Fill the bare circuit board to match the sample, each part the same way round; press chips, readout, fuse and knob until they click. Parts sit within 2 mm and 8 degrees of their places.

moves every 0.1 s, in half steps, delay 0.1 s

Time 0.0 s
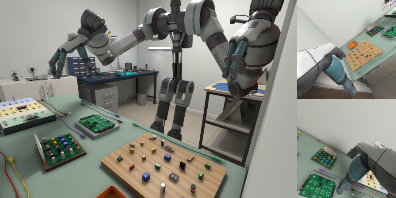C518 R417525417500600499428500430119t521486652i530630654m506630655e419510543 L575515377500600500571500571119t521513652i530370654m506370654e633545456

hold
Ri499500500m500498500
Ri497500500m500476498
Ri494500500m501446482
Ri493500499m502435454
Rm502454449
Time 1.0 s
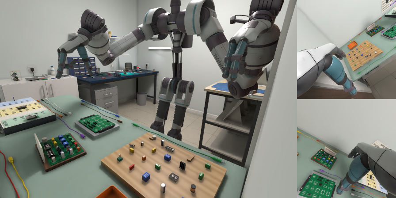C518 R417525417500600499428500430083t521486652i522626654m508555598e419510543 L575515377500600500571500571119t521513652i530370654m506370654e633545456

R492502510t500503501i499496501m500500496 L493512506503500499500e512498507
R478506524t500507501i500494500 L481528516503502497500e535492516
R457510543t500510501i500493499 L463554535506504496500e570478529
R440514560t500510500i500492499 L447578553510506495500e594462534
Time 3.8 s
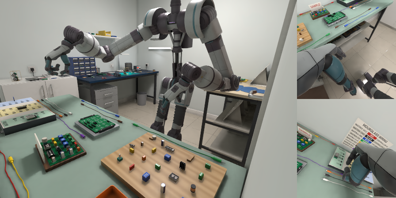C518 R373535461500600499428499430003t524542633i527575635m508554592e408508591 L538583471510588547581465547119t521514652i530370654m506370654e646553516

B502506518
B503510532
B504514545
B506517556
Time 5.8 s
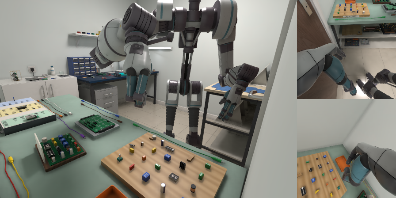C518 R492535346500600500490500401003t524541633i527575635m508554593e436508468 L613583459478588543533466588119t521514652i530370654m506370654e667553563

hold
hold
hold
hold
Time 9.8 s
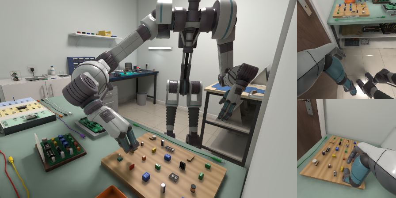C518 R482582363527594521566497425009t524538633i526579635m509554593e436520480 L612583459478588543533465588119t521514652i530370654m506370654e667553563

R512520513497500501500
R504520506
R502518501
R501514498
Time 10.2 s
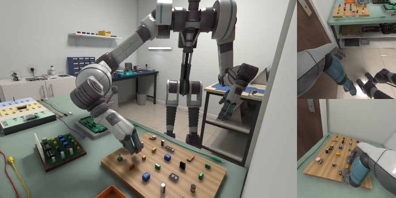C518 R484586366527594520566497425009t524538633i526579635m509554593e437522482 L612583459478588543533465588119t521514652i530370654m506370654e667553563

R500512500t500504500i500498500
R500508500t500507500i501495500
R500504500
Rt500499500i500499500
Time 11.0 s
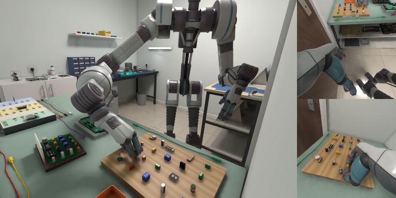C518 R484589366527594520566497425002t524542632i527576635m509553590e437522482 L612583459478588543533465588119t521514652i530370654m506370654e667553563

Rt501510496i502490496m500500496
Rm500500496
Rm500500496
Rm500500496
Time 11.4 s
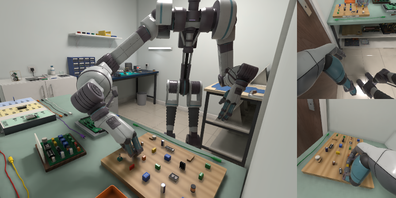C518 R484589366527594520566497425002t524542633i527575635m509554585e437522482 L612583459478588543533465588119t521514652i530370654m506370654e667553563

hold
Rm500500497
R500498500
R500494500m500501498
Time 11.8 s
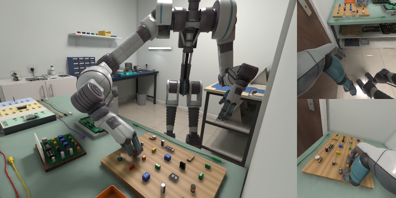C518 R484588366527594520566497425002t524542633i527575635m509554581e437522482 L612583459478588543533465588119t521514652i530370654m506370654e667553563

R500490500
R500484500m500502499
R497472503
R490462509e477480508
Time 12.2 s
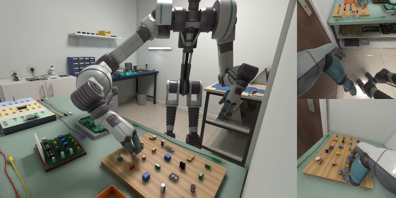C518 R484585366527594520566497425003t524542633i527575635m509556579e436521483 L612583459478588543533465588119t521514652i530370654m506370654e667553563

R470462527
R449470549
R428484571
R414496584
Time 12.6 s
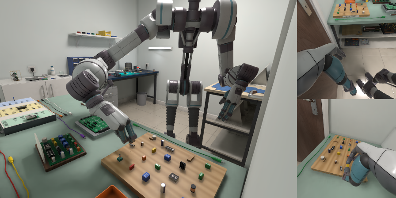C518 R475579375526595519566497425003t524542633i527575635m509556579e427516492 L612583459478588543533465588119t521514652i530370654m506370654e667553563

R407502590
R407500590
R408500589e452456580
R408502589e455450577
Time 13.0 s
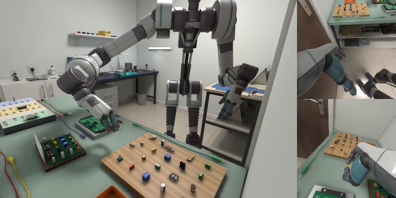C518 R456579393526595519566496425003t524542633i527575635m509556579e417509510 L612583459478588543533466588119t521514652i530370654m506370654e667553563

R406502588
R405500590
R407502590
R410502587
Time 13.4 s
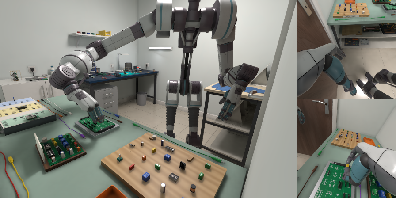C518 R437579411526595519566496425003t524542633i527575635m509556579e409498525 L612583459478588543533466588119t521514652i530370654m506370654e667553563

R421502577
R433504562
R452510546
R466512532e494480515
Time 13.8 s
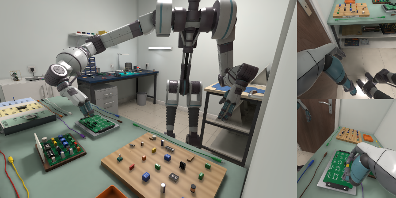C518 R423580425527594519567496425003t524542633i527575635m509556579e406490533 L612583459478588543533466588119t521514652i530370654m506370654e667553563

R479514520
R489514511
R498512506
R500504500
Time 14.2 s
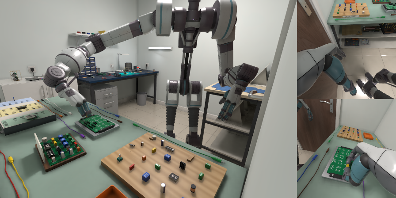C518 R420582428527594520567497425003t524542633i527575635m509556579e405489534 L612583459478588543533465588119t521514652i530370654m506370654e667553563

hold
hold
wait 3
R500498500
hold
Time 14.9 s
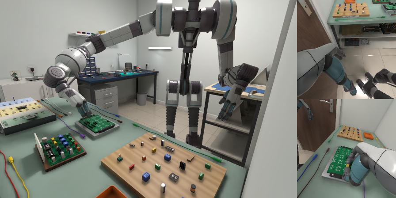C518 R420582428526594520567497426003t524542633i527575635m509556579e405489534 L612583459478588543533465588119t521514652i530370654m506370654e667553563

Rt502510496m500500499
hold
hold
hold
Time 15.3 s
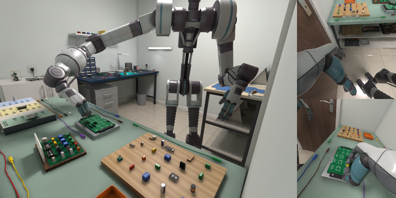C518 R420582428526594520567497426003t525542633i527575635m509556578e405489534 L612583459478588543533465588119t521514652i530370654m506370654e667553563

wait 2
R502504505498502499500
R503510508
R503514510
R502512505
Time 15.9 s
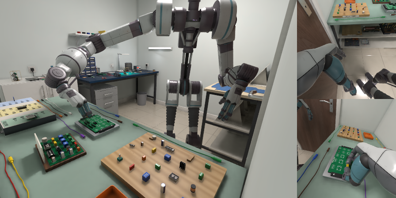C518 R421584429527594519566496425003t525542633i527575635m509556578e405489535 L612583459478588543533465588119t521514652i530370654m506370654e667553563

R501510503
R500508500
R500506500
R500504500
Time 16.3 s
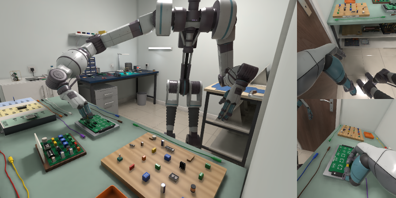C518 R421585429527594519566496425003t525542633i527575635m509556578e406491535 L612583459478588543533465588119t521514652i530370654m506370654e667553563

R500504500
R500506500
hold
hold
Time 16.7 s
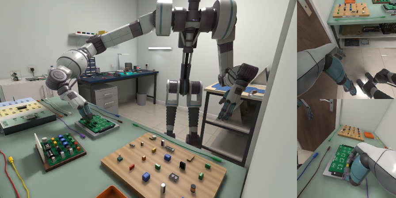C518 R421586429527594519566496425003t525542633i527575635m509556578e406491535 L612583459478588543533465588119t521514652i530370654m506370654e667553563

hold
R497504501
R497502503
R497502501
R498502499
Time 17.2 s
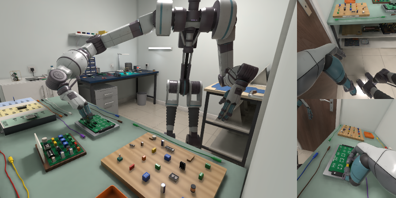C518 R420586429527594519566496425003t525542633i527575635m509556578e406491535 L612583459478588543533465588119t521514652i530370654m506370654e667553563

hold
R501500498
R503500499
hold
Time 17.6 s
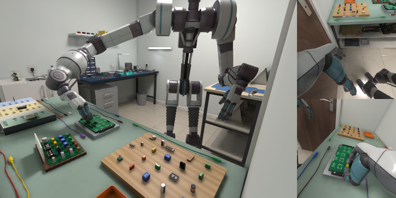C518 R420586429527594519566496425003t525542633i527575635m509556578e406491535 L612583459478588543533465588119t521514652i530370654m506370654e667553563

R504500500
R504500501
R501500503
hold
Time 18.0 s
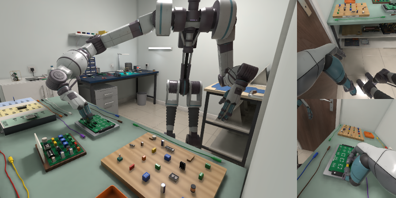C518 R421586429527594519566496425003t525542633i527575635m509556578e406491535 L612583459478588543533465588119t521514652i530370654m506370654e667553563

R499500502
R497500501
R498502499
R501502498
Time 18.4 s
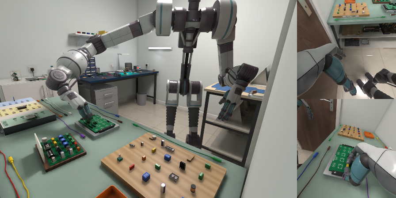C518 R420586429527594519566496425003t525542633i527575635m509556578e406491535 L612583459478588543533465588119t521514652i530370654m506370654e667553563

hold
hold
R500502500t502507497i501493496
R500504500t500502499i500497499
R500504500t500499500i500501500
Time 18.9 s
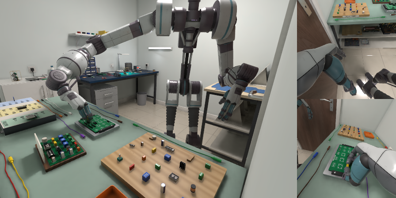C518 R421587429527594519566496425003t525542633i527575635m509556578e406492535 L612583459478588543533465588119t521514652i530370654m506370654e667553563

hold
Rt500499500i500501500
Rt500499500i500501500
Rt500498500i500502500
hold
R500498500
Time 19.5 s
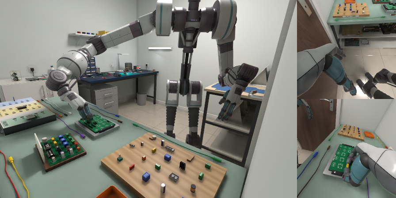C518 R421587429527594519566496425008t525539633i527578635m509556578e406492535 L612583459478588543533465588119t521514652i530370654m506370654e667553563

R500494500m500499506
R500484500m500499507
R503474499t499498500i499501500m500500507
R509468493m500500507
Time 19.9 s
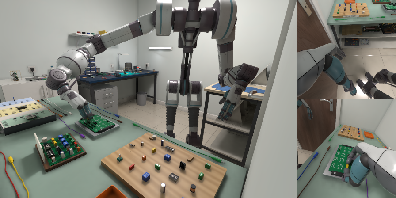C518 R421584429527595519566496425009t525538633i527579635m509555585e405489536 L612583459478588543533465588119t521514652i530370654m506370654e667553563

R521470485502500501500m500500507
R541478467m500499505
R563486449502498501500m500500503e507522471
R582496433502498501500e515542456
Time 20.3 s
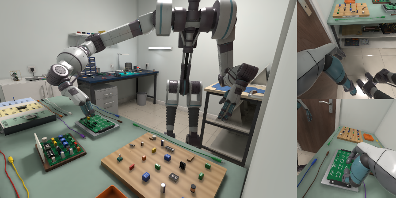C518 R428579423526594520566497425010t524537633i526580635m509554592e406490533 L612583459478588543533465588119t521514652i530370654m506370654e667553563

R595498421e522554444
R601500417502500501500
R603498418501498503500
R602500420
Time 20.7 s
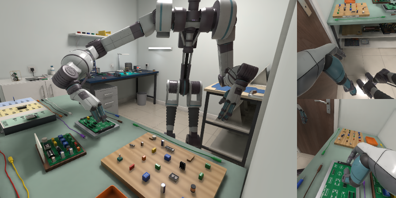C518 R448579407525594522567499426010t524536633i526580635m509555593e411502520 L612583459478588543533465588119t521514652i530370654m506370654e667553563

R601498417501498503500
R600498419
R601498417
R602500420499500502500e548536416
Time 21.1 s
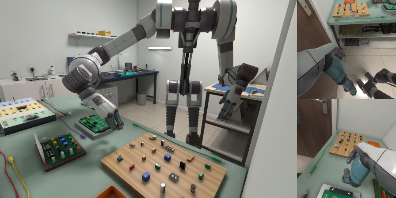C518 R469579390524594523568501426010t524536633i526580635m509555593e420512504 L612583459478588543533465588119t521514652i530370654m506370654e667553563

R602500420501498503500
R600498419
R600500419501498503500
R601500417
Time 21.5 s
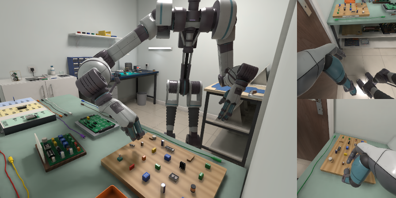C518 R490579373523594525569503427010t524536633i526580635m509555593e432519485 L612583459478588543533465588119t521514652i530370654m506370654e667553563

R600500421
R587500431499500502500
R571500444
R553504458499500502500
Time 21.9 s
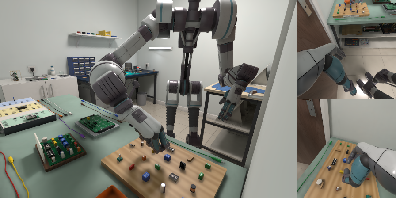C518 R508579359522594526569504428010t524536633i526580635m509555593e446522469 L612583459478588543533465588119t521514652i530370654m506370654e667553563

R538512470
R522514481
R511512489
R503508497
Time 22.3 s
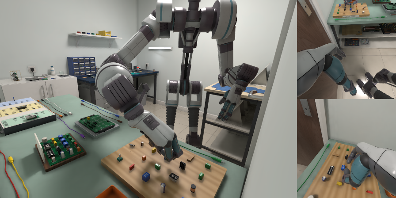C518 R513582354522594527569505428010t524536633i526580635m509555593e452523464 L612583459478588543533465588119t521514652i530370654m506370654e667553563

R500502500
hold
hold
hold
hold
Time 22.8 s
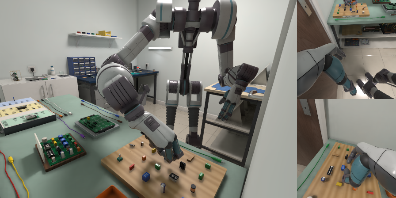C518 R513582354522594526569504428010t524536633i526580635m509555593e452523464 L612583459478588543533465588119t521514652i530370654m506370654e667553563

R500502500
hold
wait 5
R508506507e496498500
R518512514
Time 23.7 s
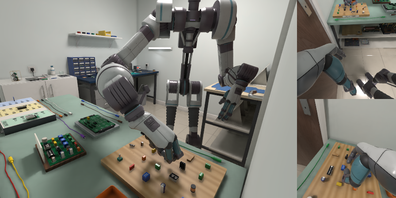C518 R513582354522594526569504428010t524536633i526580635m509555593e451523465 L612583459478588543533465588119t521514652i530370654m506370654e667553563

R518514514
R514514508
R506510502
R502510501t500502500i500498500
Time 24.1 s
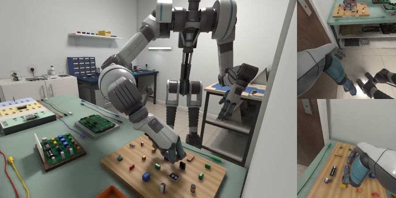C518 R517585357521594526569504428010t524536633i526580635m509555593e452524466 L612583459478588543533465588119t521514652i530370654m506370654e667553563

R500508500t500505500i500495500
R500506500
Ri500495500
R500500500t500502500i500495500
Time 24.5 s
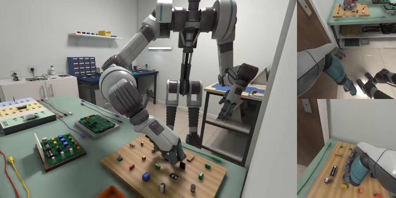C518 R517586357522594526569504428004t524541633i526575635m509555593e452524466 L612583459478588543533465588119t521514652i530370654m506370654e667553563

Rt500499499i500498499
Rt501503497i501496497m500500498
Rt501508496i501493495m500499496
Rt502510496i502492496
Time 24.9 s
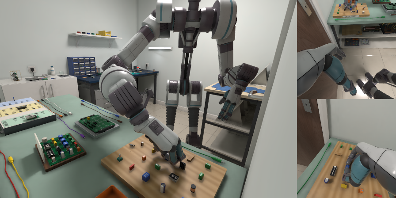C518 R517586357522594526569504428004t524540633i527573635m509555592e452524466 L612583459478588543533465588119t521514652i530370654m506370654e667553563

Rt502511496i502490496m500500496
Rm500500496
Rm500500496
Rt501511495m500500496
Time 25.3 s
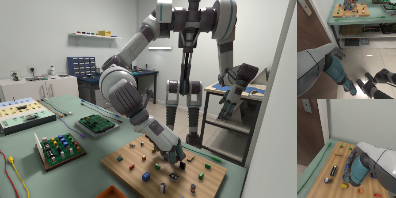C518 R517586356522594526569504428003t524540633i527573636m509554586e452524466 L612583459478588543533465588119t521514652i530370654m506370654e667553563

hold
R500498500m500500496
R500494500
R500488500m500501497
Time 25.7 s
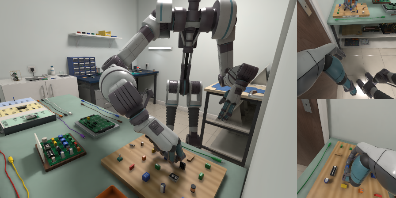C518 R517586357521594526569504428003t524540633i527573636m509554581e452524466 L612583459478588543533465588119t521514652i530370654m506370654e667553563

R499484502
R497472503
R490462509
R467460524
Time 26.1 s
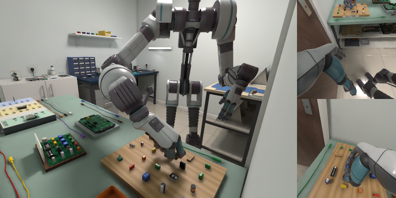C518 R516582357521594526569504428004t524540633i527573636m509555579e450523466 L612583459478588543533465588119t521514652i530370654m506370654e667553563

R443470547
R417486569
R404494581
R396500584
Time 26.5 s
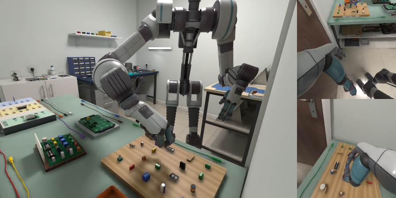C518 R504576367521594525569504428004t524540633i527573636m509555579e437520480 L612583459478588543533465588119t521514652i530370654m506370654e667553563

R396500584e427468588
R396502586
R396502586
R398502587
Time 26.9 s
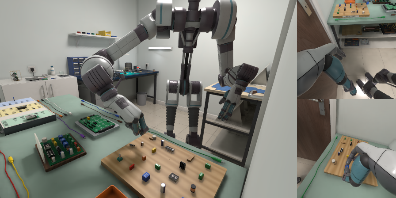C518 R483576385521594525569504428004t524540633i527573636m509555579e422513498 L612583459478588543533466588119t521514652i530370654m506370654e667553563

R396502584
R396500584
R396502584
R398502585
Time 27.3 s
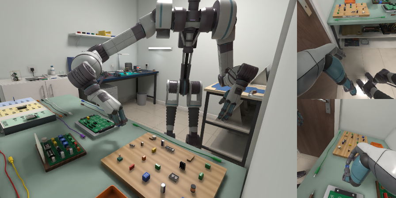C518 R462576402521594525569504428004t524540633i527573636m509555579e412503516 L612583459478588543533466588119t521514652i530370654m506370654e667553563

R398502587e460428570
R398500587
R399500583
R412502573
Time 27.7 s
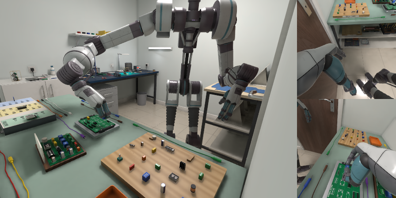C518 R441576420521594525569504428004t524540633i527573636m509555579e405488530 L612583459478588543533466588119t521514652i530370654m506370654e667553563

R427504560
R447506544
R461508530500502500500
R476512518
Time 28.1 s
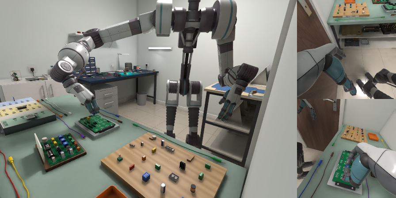C518 R427577431521594525569504428004t524540633i527573636m509555579e402479535 L612583459478588543533466588119t521514652i530370654m506370654e667553563

R487512512502500501500
R495510507
R499504502
hold
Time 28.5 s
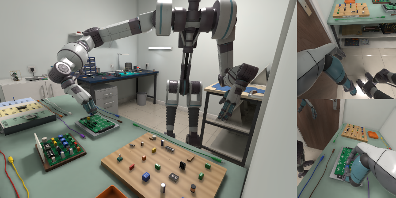C518 R424579433521594526569504427004t524540633i527573636m509555579e402479535 L612583459478588543533465588119t521514652i530370654m506370654e667553563

hold
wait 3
R501498498
hold
hold
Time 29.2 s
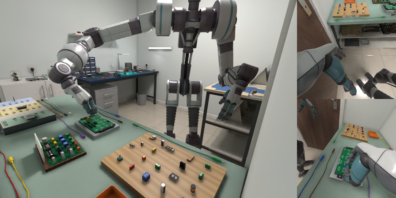C518 R424579433521594526569505428004t524540633i527573636m509555579e402479535 L612583459478588543533465588119t521514652i530370654m506370654e667553563

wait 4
R503506503t503511495m500501499
R506512507
R508516507
R507514505
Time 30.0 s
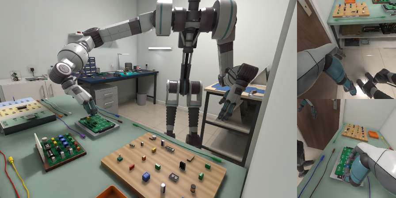C518 R425581434521594526569505427004t525540633i527573636m509556579e403480536 L612583459478588543533465588119t521514652i530370654m506370654e667553563

R504512501
R500508500
R498506499
R500504500
